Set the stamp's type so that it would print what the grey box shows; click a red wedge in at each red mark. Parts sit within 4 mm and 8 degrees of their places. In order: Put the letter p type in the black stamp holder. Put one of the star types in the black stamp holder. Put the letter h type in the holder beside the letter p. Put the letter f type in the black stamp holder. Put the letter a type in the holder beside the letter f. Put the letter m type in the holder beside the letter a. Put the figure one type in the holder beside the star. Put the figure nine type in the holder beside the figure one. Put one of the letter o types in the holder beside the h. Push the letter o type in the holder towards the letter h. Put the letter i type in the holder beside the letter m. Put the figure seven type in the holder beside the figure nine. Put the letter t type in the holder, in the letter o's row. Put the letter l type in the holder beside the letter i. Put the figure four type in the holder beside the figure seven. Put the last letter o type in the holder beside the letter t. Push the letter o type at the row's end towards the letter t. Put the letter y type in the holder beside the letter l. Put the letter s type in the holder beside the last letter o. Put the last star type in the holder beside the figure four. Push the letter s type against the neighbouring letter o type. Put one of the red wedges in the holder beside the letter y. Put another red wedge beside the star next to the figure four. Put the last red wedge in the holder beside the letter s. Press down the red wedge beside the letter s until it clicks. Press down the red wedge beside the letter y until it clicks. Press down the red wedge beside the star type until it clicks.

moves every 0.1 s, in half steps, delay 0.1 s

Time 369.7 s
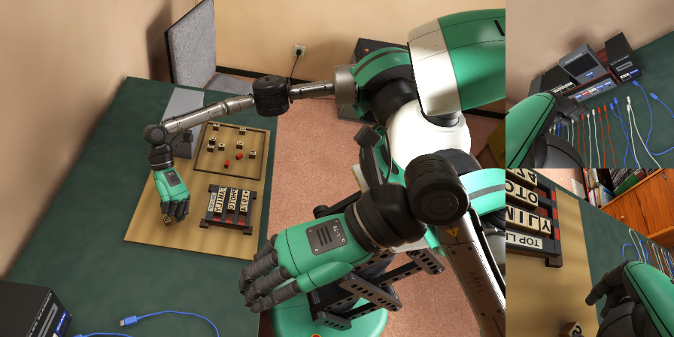C548 R470714395483597484569500427022t515521625i515573626m506543574r490540565l479539559e531653455 L527615306501600500598499519096t515512623i521394624m504394625r487393622l472396602e604622274

hold
R498500501501502502500
hold
hold
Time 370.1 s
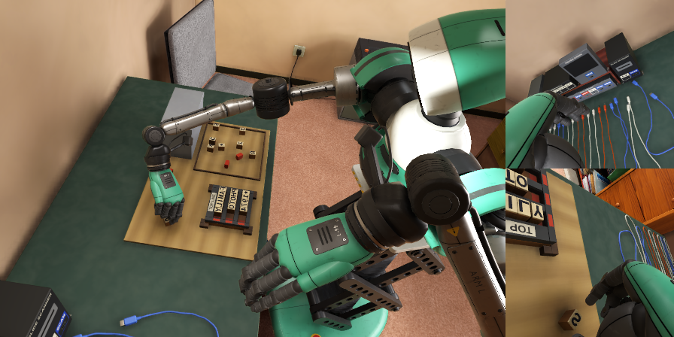C548 R467715394480597485565501424022t515521625i515573626m506543574r490540566l479539559e531653453 L528615306501600500598499519096t515512623i521394624m504394625r487393622l472396602e604622274

R500512500t500504500i500496500
R500520500t500506500i500494500
R500522500i500494500
R500516500t500505500i500493500
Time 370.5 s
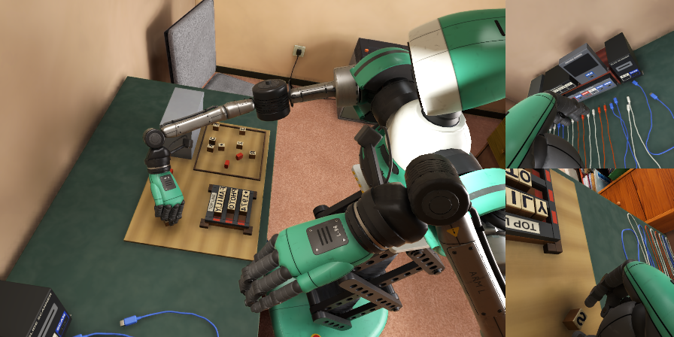C548 R467717394480597485565501424016t515525625i515569626m506543574r490540566l479539559e532654452 L528615306501600500598499519096t515512623i521394624m504394625r487393622l472396602e604622274

R500510500t500505500i500494500
R500504500t500505500i500493500
Rt500505500i500493500
R504496500500498500500t500502499i500496499
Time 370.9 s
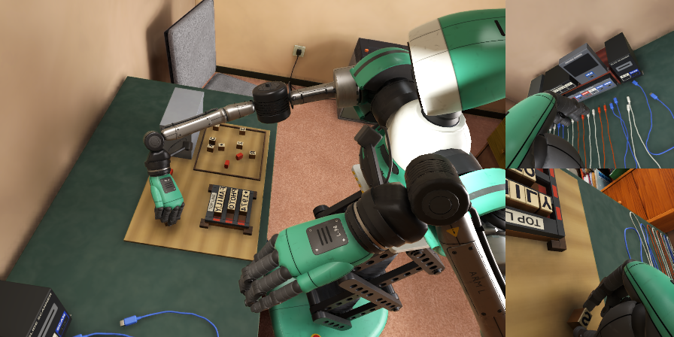C548 R467719394480597485565501424009t515529625i515563626m506543574r490540566l479539559e532654450 L528615306501600500598499519096t515512623i521394624m504394625r487393622l472396602e604622274

R519488501500488500500t501507498i501492497m500500499r500501499l500500499
R541476506500472500500t501511496i502489495m500500497r500500497l500500497
R583454508500446500500t502513496i502489496l501500497e502496564
R619438512499422498500t502514496m500500497r500500497e503492571
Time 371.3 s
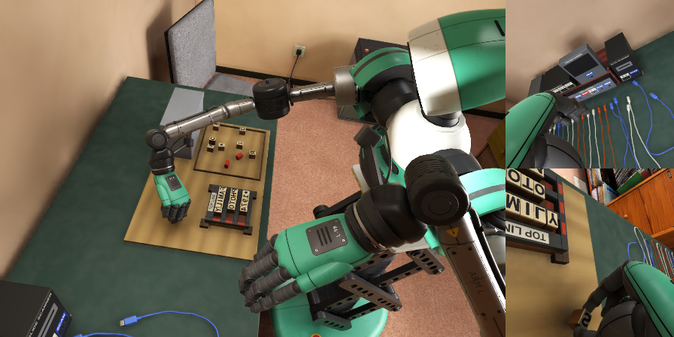C548 R473716395482597482575501433007t515529624i516561625m506544572r490540564l479539558e532655454 L527615306501600500598499519096t515512623i521394624m504394625r487393622l472396602e604622274

R641442515499408498500t501513497m500500497r500500497l501501497e505492561
R642462514501406497500m500500497e508498541
R618496510501420497500t501512497i501489497m500500497r500500497e507508519
R585524507501442497500m500500497r500500497l500500498e506514503
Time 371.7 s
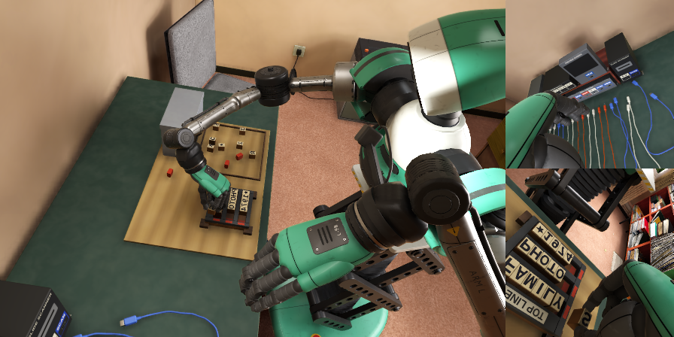C548 R501706397496597475599501490007t514530624i516561625m506544569r491540561l479540555e533654467 L528614307501600500598499519096t515512623i521394624m504394625r487393622l472396602e604622274

R547532505501468497500e504514498
R519522501501486497500m500500497r499501498l500500498
R504514500
Rm500500497r499501499l500501499
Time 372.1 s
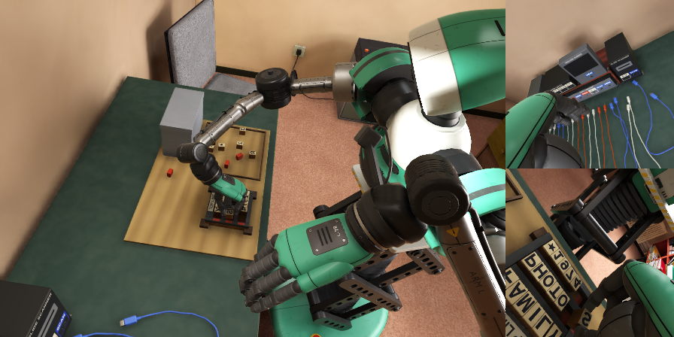C548 R510711398503597475599500511007t514530624i515561626m506544566r490540558l479540552e534656468 L528615306501600500598499519096t515512623i521394624m504394625r487393622l472396602e604622274

hold
Rm500501498r500501499l500501499
R501500502500504500500
R503502505500516500500
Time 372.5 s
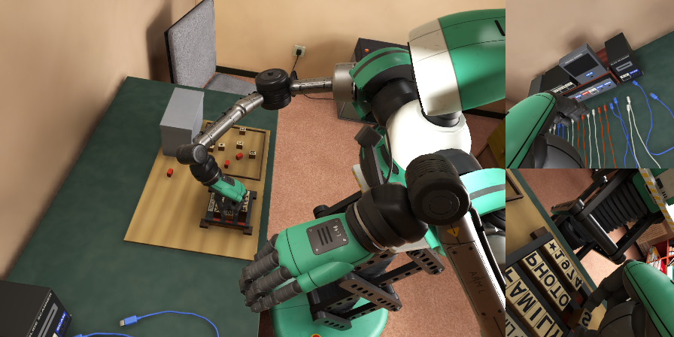C548 R510712398503597475599500511007t514530624i515561626m506544563r490541557l479541552e534656468 L528615306501600500598499519096t515512623i521394624m504394625r487393622l472396602e604622274

R504504507500526500500t502512496r500501499l500501499
R504508507500522500500
R502510504
R500510500
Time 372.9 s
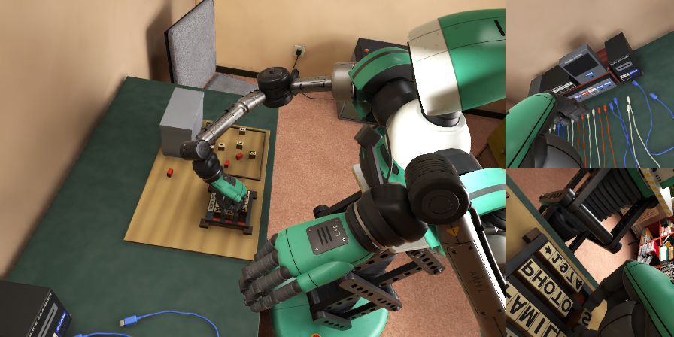C548 R511713399499597476600500496007t515530624i515561626m506545563r490542556l478542551e536657472 L528615307501600500598499519096t515512623i521394624m504394625r487393622l472396602e604622274

R498510496
R501508497
R501504497
R500502500
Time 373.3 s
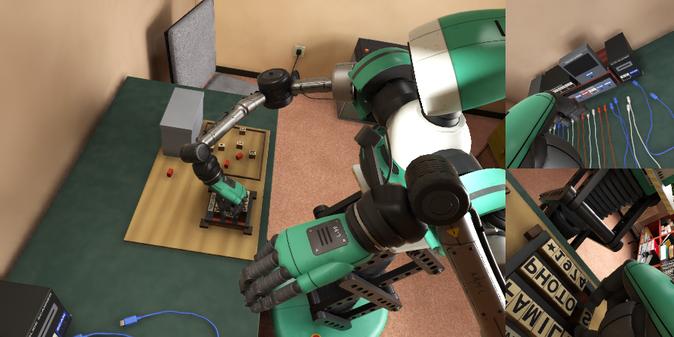C548 R511715399499597475600500496007t515531624i515561626m506545563r490542556l478542551e536658472 L528615306501600500598499519096t515512623i521394624m504394625r487393622l472396602e604622274

hold
hold
R500500500t502510498r500501500
Rt501505499i501495499
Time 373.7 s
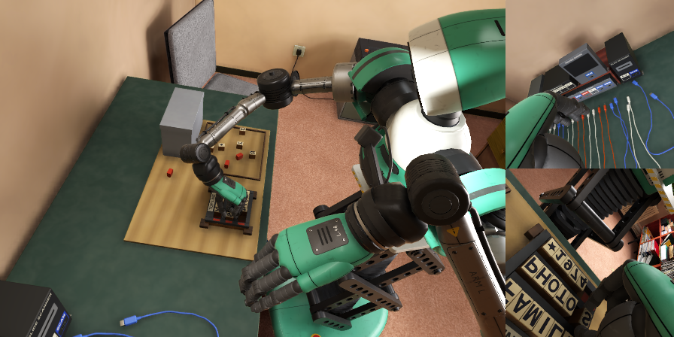C548 R511715398499597475600500497007t515531624i515561626m506545563r490542556l478542551e536659472 L528615306501600500598499519096t515512623i521394624m504394625r487393622l472396602e604622274

Rt500499500i500501500r500499500
Rr500499500
R498498496t500499500i500502500
R498494492t500498500i500502500
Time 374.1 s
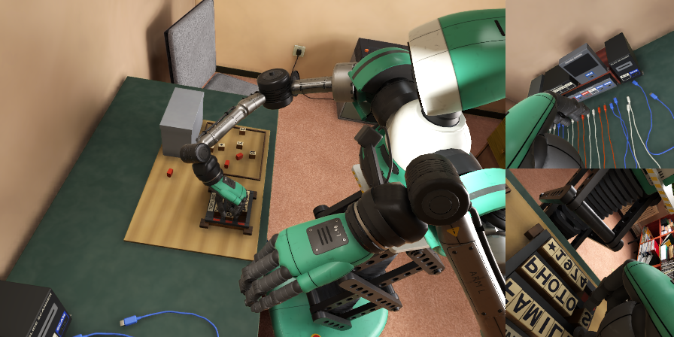C548 R511715398499597475600500497010t515529624i515563626m506545563r490542556l478542550e536659472 L528615306501600500598499519096t515512623i521394624m504394625r487393622l472396602e604622274

R498486492t500497500i499503500
R498482496
R500482500t500499500i499504500m500499504r500499502l501498502
R499486507500504500500i500502500r500499506l501498505
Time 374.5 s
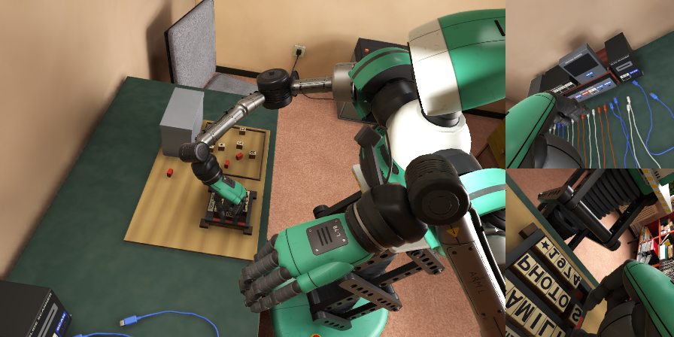C548 R510713397499597475600500496014t514526624i515566626m506545563r490542556l478542550e535658471 L528615306501600500598499519096t515512623i521394624m504394625r487393622l472396602e604622274

R498488530503518501500m500499508l500499504
R495492559506534499500l499501504e520490569
R491496599510554497500m500500503r500500502l500499504e538484602
R484498630512572496500m500500502r500500502l501499504e559480622
